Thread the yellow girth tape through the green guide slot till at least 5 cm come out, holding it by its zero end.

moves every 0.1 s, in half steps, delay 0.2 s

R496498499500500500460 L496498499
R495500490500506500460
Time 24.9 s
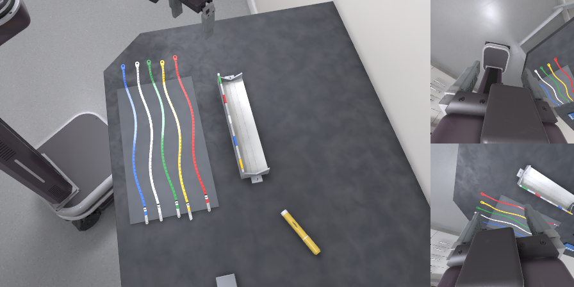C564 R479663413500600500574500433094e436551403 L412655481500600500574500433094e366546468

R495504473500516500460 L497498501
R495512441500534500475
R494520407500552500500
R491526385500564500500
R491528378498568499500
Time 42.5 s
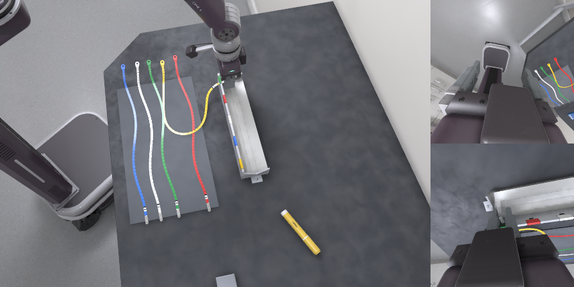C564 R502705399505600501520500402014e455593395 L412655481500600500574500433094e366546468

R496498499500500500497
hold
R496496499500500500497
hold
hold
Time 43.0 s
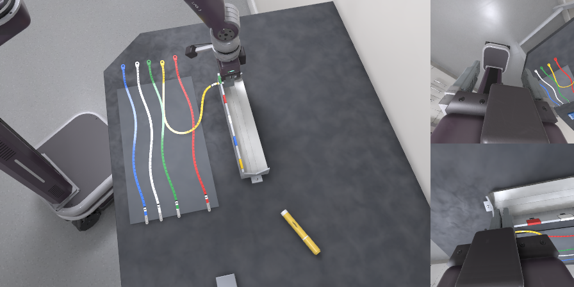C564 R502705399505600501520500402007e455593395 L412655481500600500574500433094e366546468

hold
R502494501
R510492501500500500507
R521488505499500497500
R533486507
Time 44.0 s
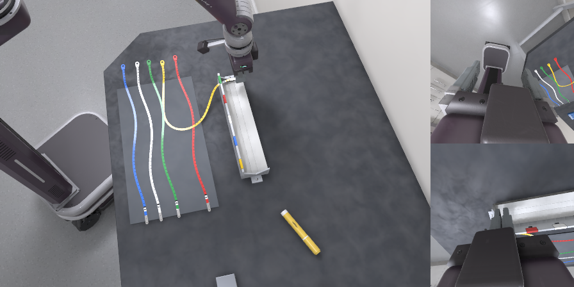C564 R511702401507600501520500402006e457597396 L412655481500600500574500433094e366546468

R533508507501500496500
R524510504
R512508502
R502504501499500497500
hold
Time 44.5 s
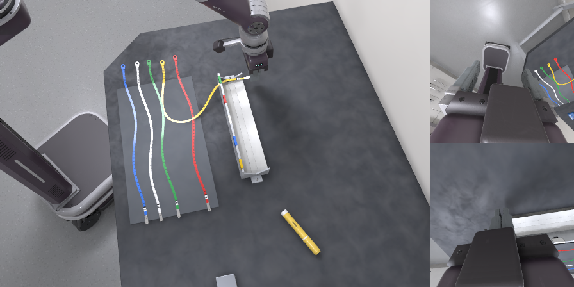C564 R521704403508600502520501402006e458609397 L412655481500600500574500433094e366546468

hold
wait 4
R496496499
hold
hold
hold
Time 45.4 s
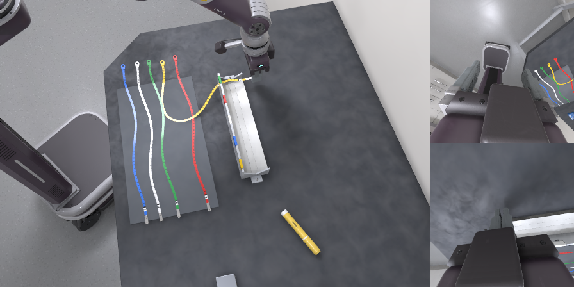C564 R521705403509600502520500402006e457610397 L412655481500600500574500433094e366546468

R504504501500500500490
R508510501500500500510
R504510501501500498508
R500502500501500498500
hold
hold
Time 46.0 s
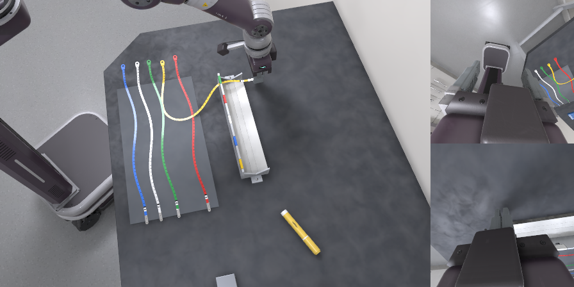C564 R523707403509600502520500402006e457616397 L412655481500600500574500433094e366546468

hold
R496494501
R496484501
R494472500499500502536
R486450497
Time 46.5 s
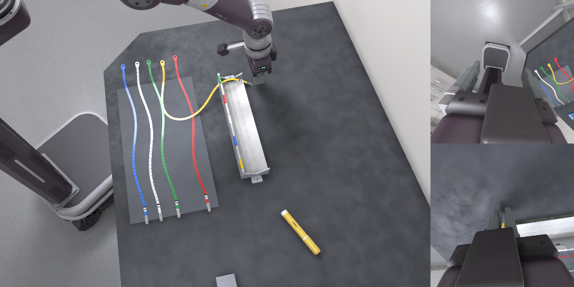C564 R523707403509600502520500402014e457616397 L412655481500600500574500433094e366546468

R476430496499500502500
R466420495499500504500
R456422491500500506500
R448428490
R446436490501500504500
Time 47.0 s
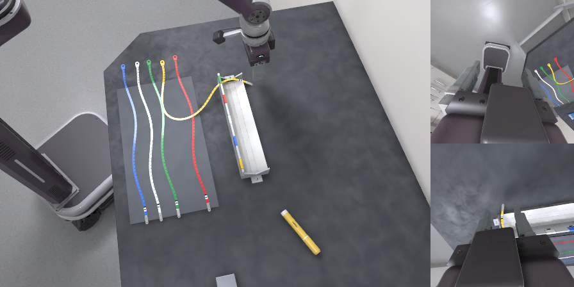C564 R518691403508600501520500402050e457591397 L412655481499600500574500433094e366546468

R456454491
R470472494499500504500
R485486499
R494494500
hold
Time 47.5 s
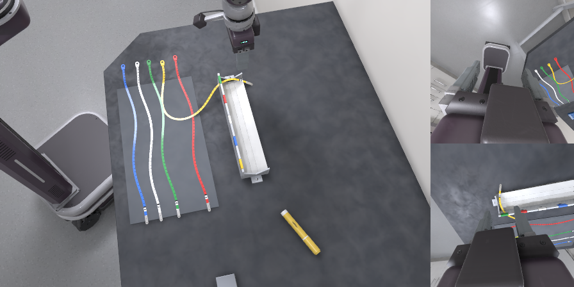C564 R508680400506600501520500402050e453577396 L411655481499600500574500433094e366546468

hold
hold
hold
hold
hold
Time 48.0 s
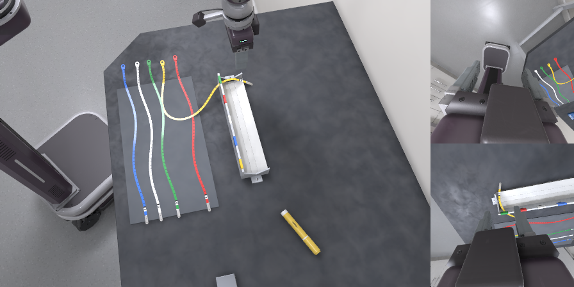C564 R508679400505600501520500402050e453576396 L412655481500600500574500433094e366546468

hold
hold
hold
hold
hold
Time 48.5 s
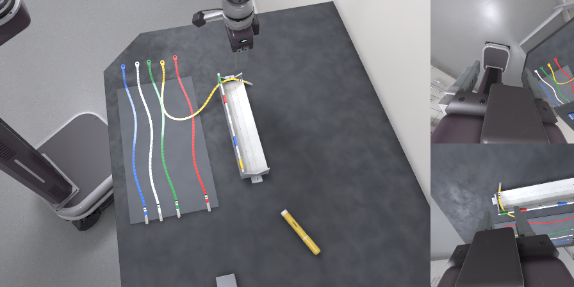C564 R508679400505600501520500402050e453576396 L412655481499600500574500433094e366546468

done
